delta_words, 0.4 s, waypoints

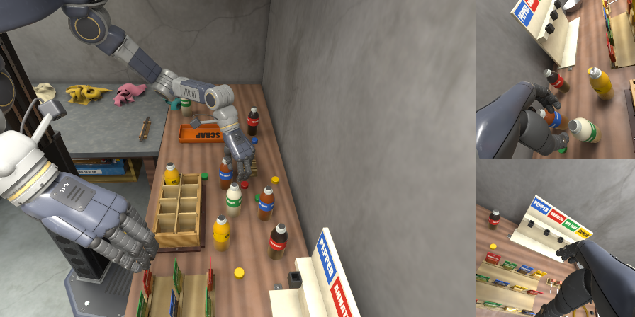R -173 385 240, 0 100 0, 99 0 -14, 96, tips 15 -12 123, 21 106 124, 4 106 125, -13 107 122, -28 104 102. L 16 626 649, 0 100 0, -60 0 80, 42, tips 15 -19 124, 24 -75 125, 6 -76 125, -10 -40 66, -21 -39 59. Base. Camera 834, 2 66 75, 100 -4 0

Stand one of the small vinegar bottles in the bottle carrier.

R right 0 tipaway 0 L right 1 down 22 near 1t500500500i500500500m500500500r500500500l500500500
